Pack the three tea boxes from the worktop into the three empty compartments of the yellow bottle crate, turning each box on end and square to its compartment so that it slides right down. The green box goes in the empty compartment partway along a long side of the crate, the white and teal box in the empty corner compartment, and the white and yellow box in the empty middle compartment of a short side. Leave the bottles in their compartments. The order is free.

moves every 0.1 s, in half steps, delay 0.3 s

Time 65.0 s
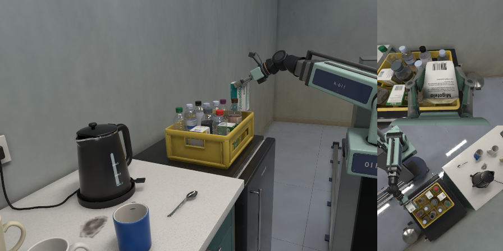C517 R558552582422547541547500588064e614530537

R501612498
R501616498
R503608499
R503596499
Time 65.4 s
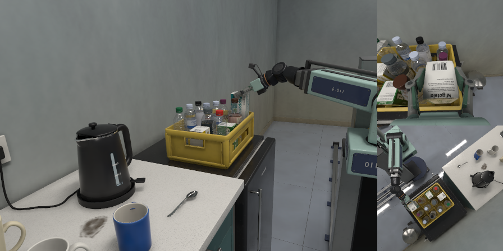C517 R558566582422546541547500588064e614541536

R502574501
R502556501
R500538500
R501526498
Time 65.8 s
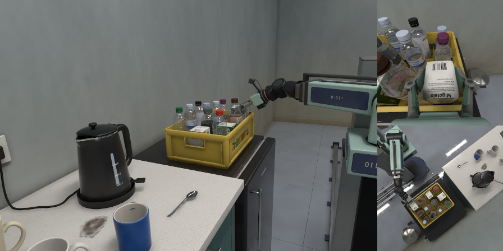C517 R558583582422546541547500588064e614555536

R501516498
R501512498
hold
hold
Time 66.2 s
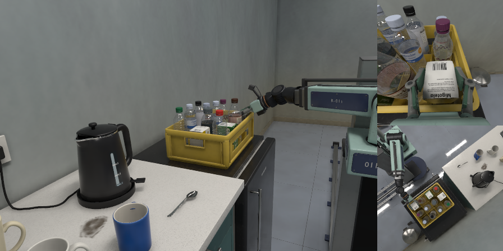C517 R558590582422547542547500588064e614561536

hold
hold
R502500501501500498510
hold
hold
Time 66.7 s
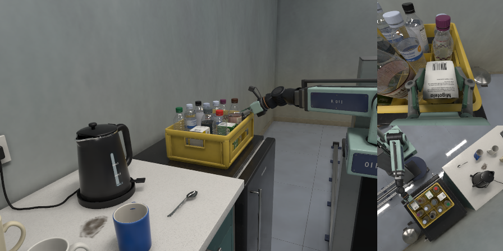C517 R558591582422547542547500588064e614562536

R500500500
hold
hold
R503484497
